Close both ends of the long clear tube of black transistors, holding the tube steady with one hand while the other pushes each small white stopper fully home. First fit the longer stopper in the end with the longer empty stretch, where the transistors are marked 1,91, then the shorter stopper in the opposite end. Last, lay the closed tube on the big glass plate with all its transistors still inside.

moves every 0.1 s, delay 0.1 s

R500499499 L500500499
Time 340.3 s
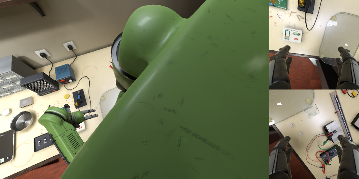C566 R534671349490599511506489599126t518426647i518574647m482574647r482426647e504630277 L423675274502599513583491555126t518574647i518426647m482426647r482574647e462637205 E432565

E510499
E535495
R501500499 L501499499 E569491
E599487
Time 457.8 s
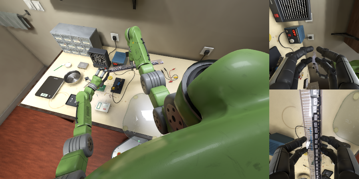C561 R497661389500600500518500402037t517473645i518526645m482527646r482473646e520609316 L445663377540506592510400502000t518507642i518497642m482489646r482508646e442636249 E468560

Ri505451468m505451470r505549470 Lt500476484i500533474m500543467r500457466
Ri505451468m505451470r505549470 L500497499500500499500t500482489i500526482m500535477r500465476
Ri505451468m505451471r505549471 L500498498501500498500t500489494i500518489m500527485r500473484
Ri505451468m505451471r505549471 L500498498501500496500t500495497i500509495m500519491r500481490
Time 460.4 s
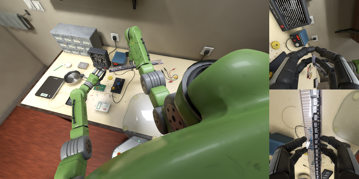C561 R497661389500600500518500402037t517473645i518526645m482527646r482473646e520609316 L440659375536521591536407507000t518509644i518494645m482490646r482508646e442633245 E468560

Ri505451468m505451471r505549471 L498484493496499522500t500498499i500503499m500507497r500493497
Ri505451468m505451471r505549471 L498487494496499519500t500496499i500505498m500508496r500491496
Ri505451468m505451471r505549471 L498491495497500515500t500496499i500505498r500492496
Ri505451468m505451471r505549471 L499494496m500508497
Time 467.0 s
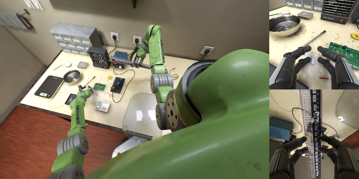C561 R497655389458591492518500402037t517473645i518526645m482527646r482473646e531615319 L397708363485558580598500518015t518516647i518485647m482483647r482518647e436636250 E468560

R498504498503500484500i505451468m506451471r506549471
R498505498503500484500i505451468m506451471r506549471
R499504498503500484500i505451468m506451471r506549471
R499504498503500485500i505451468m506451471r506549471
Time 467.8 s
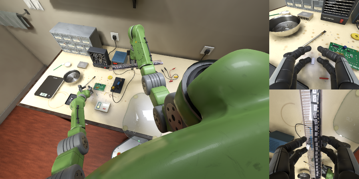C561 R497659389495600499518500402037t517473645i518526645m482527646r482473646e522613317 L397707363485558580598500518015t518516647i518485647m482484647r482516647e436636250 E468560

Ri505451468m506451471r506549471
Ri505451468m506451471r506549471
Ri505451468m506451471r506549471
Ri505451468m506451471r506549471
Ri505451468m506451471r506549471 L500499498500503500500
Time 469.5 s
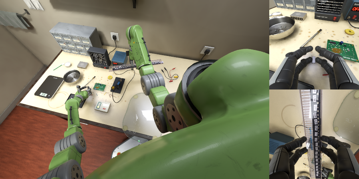C561 R497659389497600500518500402037t517473645i518526645m482527646r482473646e521613317 L396708362498558582600500503003t518509647i518489647m482488647r482511647e432637250 E468560

Ri505451468m506451471r506549471 Li500506500m500501499
Ri505451468m506451471r506549471 Lt500497498i500504498m500507497r500493497
Ri505451467m506451470r506549471 Lt500494496i500509495m500513495r500488495
Ri505451467m506451470r506549471 Lt500497498i500504497m500508497r500493497
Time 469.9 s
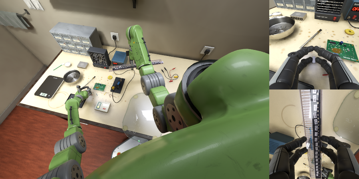C561 R497659389497600500518500402037t517473645i518526645m482527646r482473646e521613317 L397708362498558582600500503000t518505646i518493646m482490647r482510647e432637250 E468560

Ri505451468m506451471r506549471
Ri505451468m506451471r506549471
Ri505451467m506451470r506549471
Ri505451467m506451470r506549471
Ri505451467m506451470r506549471
Ri505451468m506451471r506549471
Ri505451468m506451471r506549471 L500491499t500498498
Ri505451467m506451470r506549471 L500478499
Ri505451467m506451470r506549471 L503464499501500496500
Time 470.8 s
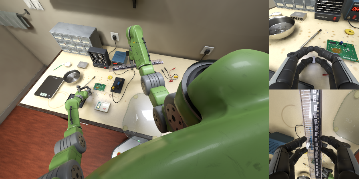C561 R497660389497600500518500402037t517473645i518526645m482527646r482473646e521613317 L396705362498558582600500503000t518506646i518493646m482490647r482511647e433637249 E468560

Ri505451467m506451470r506549471 L507455500501499491500t500498499
Ri505451467m506451470r506549471 L511457502502498485500
Ri505451467m506451470r506549471 L515467504502498480500
Ri505451467m506451470r506549471 L517476505502497476500
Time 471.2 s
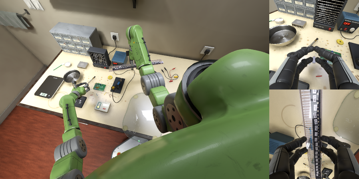C561 R497659389497600500518500402037t517473645i518526645m482527646r482473646e521613317 L399691363503556583599489504000t518506646i518493646m482490647r482511647e435636246 E468560

Ri505451467m506451470r506549471 L518479506503497475500
Ri505451467m506451470r506549471 L518479505503497476500
Ri506451467m506451470r506549471 L518479504503497476500
Ri506451467m506451470r506549471 L518478504503497476500
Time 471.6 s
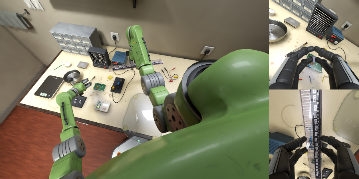C561 R497660389497600499518500402037t517473645i518526645m482527646r482473646e521613317 L407681365517550585589456508000t518506646i518493646m482490647r482511647e434634246 E468560

Ri506451467m506451470r506549471 L519479504502497476500
Ri506451467m506451470r506549471 L518479505503497476500
Ri506451467m506451470r506549471 L519480505503497476500
Ri506451467m506451470r506549471 L519481505503498476500
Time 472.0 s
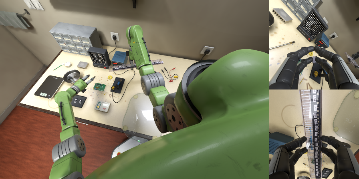C561 R497659389497600500518500402037t517473645i518526645m482527646r482473646e521613317 L415672368528538588569428509000t518506646i518493646m482490647r482511647e434633247 E468560

Ri506451467m506451470r506549471 L521481505503498476500
Ri506451467m506451470r506549471 L524484506503498476500
Ri506451467m506451470r506549471 L527487508504499476500
Ri506451467m506451470r506549471 L529490508504500478500
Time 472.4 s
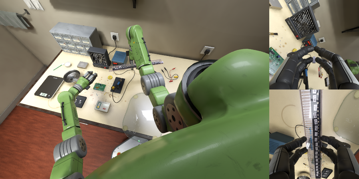C561 R497659389497600500518500402037t517473645i518526645m482527646r482473646e521613317 L424665371536523590540409508000t518506646i518493646m482490647r482511647e436633247 E468560

Ri506451467m506451470r506549471 L527493508504500480500t500497499
Ri506451467m506451470r506549471 L523495506503500484500
Ri506451467m506451470r506549471 L518496504503500488500
Ri506451467m506451470r506549471 L514497503502500492500
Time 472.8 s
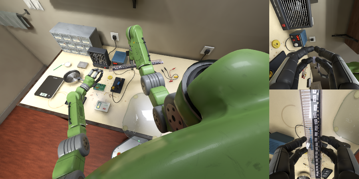C561 R497660389497600500518500402037t517473645i518526645m482527646r482473646e521613317 L435661375540508591512401503000t518506646i518493646m482490647r482511647e438634249 E468560

Ri506451467m506451470r506549471 L513499501501500494500
Ri506451467m506451470r506549471 L511499501501500496500
Ri506451467m506451470r506549471 L511500500501500497500t500498499
Ri506451467m506451470r506549471 L508500500501500498500
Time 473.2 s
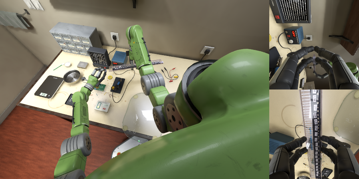C561 R497659389497600500518500402037t517473645i518526645m482527646r482473646e521613317 L440661377540502591502400501000t518506646i518493646m482490647r482511647e440635250 E468560

Ri506451467m506451470r506549471 L504499499
Ri506451467m506451470r506549471
Ri506451467m506451470r506549471
Ri506451467m506451470r506549471
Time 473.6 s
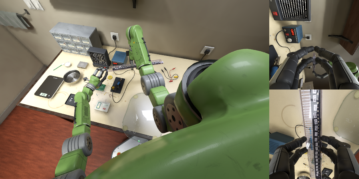C561 R497659389497600500518500402037t517473645i518526645m482527646r482473646e521613317 L443661377540500591500400500000t518506646i518493646m482490647r482511647e441636250 E468560

Ri506451467m506451470r506549471 L501498499500500503500
Ri506451467m506451470r506549471 L503496499499500509500
Rt500537481i506451467m506451470r506549471 L504495499498500512500
Ri506451467m506451470r506549471 L504495498497500513500
Ri506451467m506451470r506549471 L503496498498500509500
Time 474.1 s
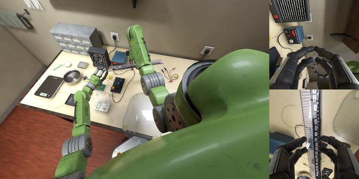C561 R497660389497600500518500402037t517473645i518526645m482527646r482473646e521613317 L444660377540506591511401502000t518506646i518493646m482490647r482511647e442635249 E468560

Rt501537482i506451468m506451471r506549472 L503498499
Ri506451468m506451471r506549472 L502499499500500501500
Ri506451468m506451471r506549472 L501497499
Ri506451468m506451471r506549471 L500497499
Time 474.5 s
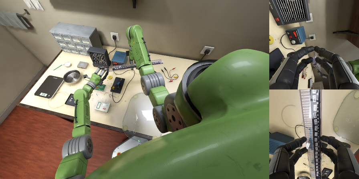C561 R497659389497600500518500402037t516473645i518526645m482527646r482473646e521613317 L445660377539511591519402504000t518506646i518493646m482490647r482511647e442634248 E468560

Ri506451468m506451471r506549472 L500497499500500498500
Ri506451468m506451471r506549472 L500499498501500495500
Ri506451468m506451471r506549472 L500501498502500491500
Ri506451468m506451471r506549472 L500502499503500489500
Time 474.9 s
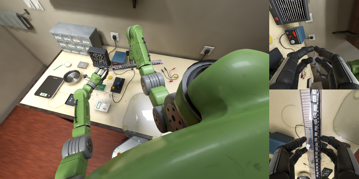C561 R497659389497600500518500402037t517473645i518526645m482527646r482473646e521613317 L445659377540510591516401504000t518506646i518493646m482490647r482511647e442634248 E468560

Ri506451468m506451471r506549472 L500503499502500488500
Ri506451468m506451471r506549472 L500502499502500491500
Ri506451468m506451471r506549472
Ri506451468m506451471r506549472
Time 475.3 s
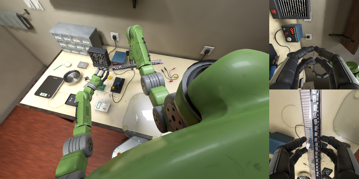C561 R497659389497600499518500402037t517473645i518526645m482527646r482473646e521613317 L445660377540501591501400500000t518506646i518493646m482490647r482511647e442636249 E468560

Ri506451468m506451471r506549472
Ri506451468m506451471r506549472 L500499498
Ri505451468m506451471r506549472
Ri505451468m506451471r506549472
Ri505451468m506451471r506549472 L501500499500500498500
Ri505451468m506451471r506549472 L501501498501500496500
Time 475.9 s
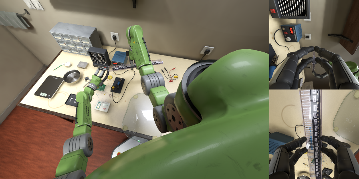C561 R497659389497600500518500402037t517473645i518526645m482527646r482473646e521613317 L445660377540500591500400500000t518506646i518493646m482490647r482511647e442636250 E468560

Ri505451468m506451471r506549472 L502501498
Ri505451468m506451471r506549472 Li500503499
Ri505451468m506451471r506549472 Lt500501499i500499499m500503498r500497498
Ri505451468m506451471r506549472 L501499499t500508500i500494500m500497499r500503499
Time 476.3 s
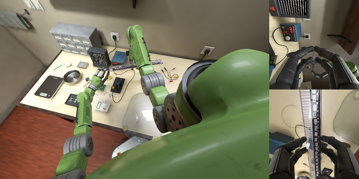C561 R497659389497600500518500402037t517473645i518526645m482527646r482473646e521613317 L446661377540498591497400499000t518506646i518493646m482490647r482511647e442636250 E468560

Ri505451468m506451471r506549472 Lt500510501i500491501m500494500r500506500
Ri505451468m506451471r506549472 Lt500509501i500491501m500493500r500506500
Ri505451468m506451471r506549472
Ri505451468m506451471r506549472 Lm500498500r500502500
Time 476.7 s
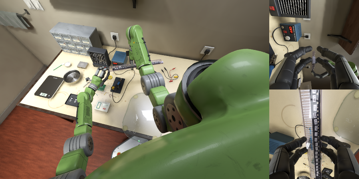C561 R497660389497600500518500402037t517473645i518526645m482527646r482473646e521613317 L446661377540498591497400499016t518516647i518484647m482484646r482516646e442636250 E468560

Ri505451468m506451471r506549472 Li500499500
Ri505451468m506451471r506549472 L499499498
Ri505451468m506451471r506549472 L495498497499500502500
Ri505451468m506451471r506549472 L491498497499500503500
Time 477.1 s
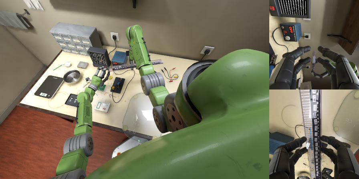C561 R497659389497600500518500402037t517473645i518526645m482527646r482473646e521613317 L446661377541498591497400499018t518517647i518483647m482483646r482517646e442636250 E468560

Ri505451468m506451471r506549472 L490498497500500503500
Ri505451468m506451471r506549472 L491499497
Ri505451468m506451471r506549472 L495499497
Ri505451468m506451471r506549472 L498499498
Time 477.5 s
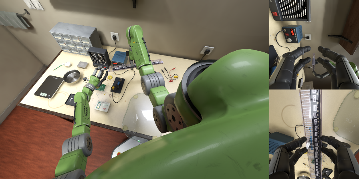C561 R497659389497600500518500402037t517473645i518526645m482527646r482473646e521613317 L442661377540500591500400500018t518517647i518483647m482483646r482517646e441636250 E468560

Ri505451468m506451471r506549472
Ri505451468m506451471r506549472 Lt500497500i500503500m500503500r500497500
Ri505451468m506451471r506549472 Lt500495500i500505500m500505500r500495500
Ri505451468m506451471r506549472 Li500505500
Ri505451468m506451471r506549472 Lt500495500i500505500m500505500r500495500
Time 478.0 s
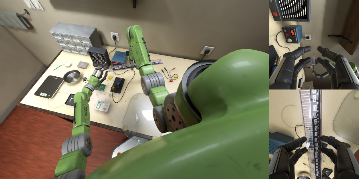C561 R497659389497600500518500402037t517473645i518526645m482527646r482473646e521613317 L442661377541500591500400500014t518515647i518485647m482485647r482515647e440636250 E468560

Ri505451468m506451471r506549472 Lt500495500i500505500m500505500r500495500
Ri505451468m506451471r506549472 Lt500495500i500505500m500505500r500495500
Ri505451468m506451471r506549472 Lt500495500i500505500m500505500r500495500
Ri505451468m506451471r506549472 Lt500496500i500505500m500505500r500495500
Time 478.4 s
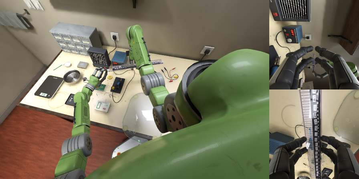C561 R497659389497600500518500402037t517473645i518526645m482527646r482473646e521613317 L442661377541500591500400500002t518508647i518491647m482491647r482509647e440636250 E468560

Ri505451468m506451471r506549472 Lt500495498i500508497m500507497r500493497
Ri505451468m506451471r506549472 L503499499t500482490i500526485m500525485r500475485
Ri505451468m506451471r506549472 L505499499t500479487i500531480m500530481r500470481
Ri505451468m506451471r506549472 L506499500t500486493i500521489m500520490r500480490
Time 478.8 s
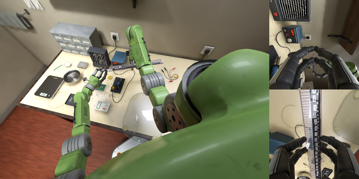C561 R497659389497600500518500402037t517473645i518526645m482527646r482473646e521613317 L442661377540500591500400500000t518505646i518494646m482495646r482506646e441636250 E468560

Ri505451468m506451471r506549472 L505499500t500494497i500510495m500509496r500491496
Ri505451468m506451471r506549472 L505499499t500499499i500504498m500503499r500497499
Ri505451468m506451471r506549472 Lm500502499r500497499
Ri505451468m506451471r506549472 Li500504498r500497498
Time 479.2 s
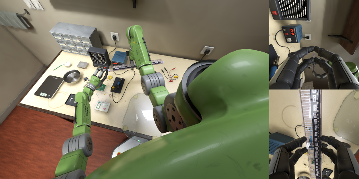C561 R497659389498600500518500402037t517473645i518525645m482527646r482473646e521613317 L443661377540500592500400500000t518506646i518494646m482495646r482506646e441636250 E468560

Rt501537481i505451468m505451470r506549471 Lt500498499
Ri505451468m505451470r506549471
R496499497i505451468m505451471r506549472 L504499500i500504498m500502499
R495499497i505451468m505451471r506549472 L505499500
R494499497i505451468m505451471r506549472 L507499500
R493498497i505451468m506451471r506549472 L508499499m500501500
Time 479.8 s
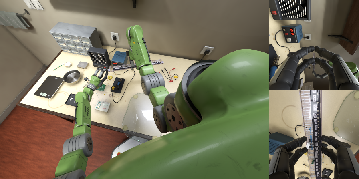C561 R497660389498600500518500402037t517473645i518526645m482527646r482473646e521613317 L444661377540500592500400500000t518506646i518494646m482495644r482508646e441636250 E468560

R492498496i505451468m506451471r506549472 L509499500
R491498496i505452468m506451471r506549472 L510499500i500503499r500496499
R490498496t501537482i500452471m500450470r500550469 L511499500r500496498
R489498496 L513499500
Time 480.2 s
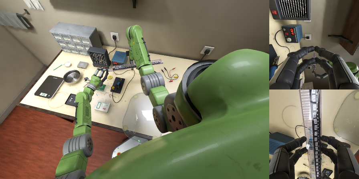C561 R497660389498600500519500402037t517472645i518525645m482527646r482474646e521613317 L444661377540500592500400500000t518506646i518494646m482497643r482509646e441636249 E468560

R488499495 L514499501m500498502
L514499501
R487498494 L514499501
R488498494
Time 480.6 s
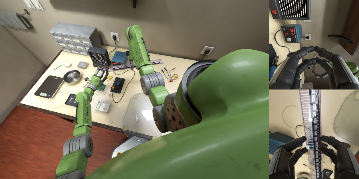C561 R497660389499600500519501402037t518472645i518526645m482527646r482474645e521613317 L444661377539500592500400500000t518506646i518493646m482498641r482510646e442636249 E468560

R490498495 L510500500
R493498496 L507500500
R497498496 L503499499
R499498497 L501499499r500495499
